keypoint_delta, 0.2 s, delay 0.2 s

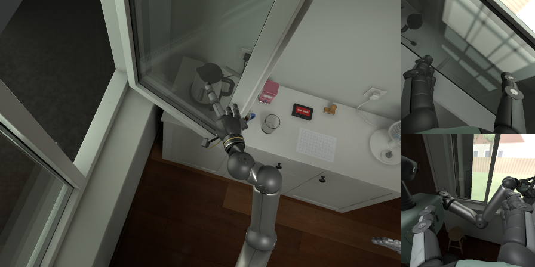R 539 795 -24, -100 7 1, 1 -9 100, 126, tips 0 -75 145, 23 74 147, 0 74 147, -23 74 147. L 163 894 466, -19 23 95, -57 -82 8, 126, tips 0 76 145, 23 -74 147, 0 -74 147, -23 -74 147. Camera 2403, 11 92 36, 99 -12 0

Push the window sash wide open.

R500500500500499499500499499 L521498530500512503509504493t500499500i500500500m500500500r500500500
